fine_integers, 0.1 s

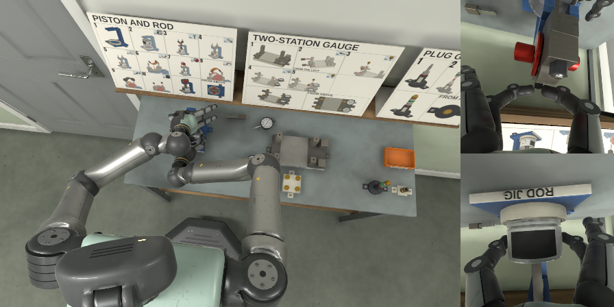R 562 59 57, 87 0 -50, 0 100 0, 77, tips 0 -52 145, 23 78 145, 0 43 145, -23 77 145. L 599 52 221, 74 7 -67, -14 99 -5, 9, tips 0 15 129, 23 -98 133, 0 -12 130, -23 -102 129. Base. Camera 156 -157 1307, 27 3 -96, 12 -99 0
56155,5900,5658,5,20895,-63,7700,0,-5178,14474,2303,7783,14533,0,4292,14497,-2303,7729,14518,59913,5235,22115,-1854,22926,83,939,0,1519,12909,2303,-9783,13333,0,-1190,13038,-2303,-10236,12946,0,0,0

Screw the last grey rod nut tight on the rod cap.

56108,5914,5717,3,20893,-59,6193,0,-3709,14385,2303,7839,14502,0,2266,14154,-2303,7804,14530,59923,5164,22110,-1842,22925,72,686,0,1707,12880,2303,-10185,12944,0,-690,13038,-2303,-10287,12924,3,0,3
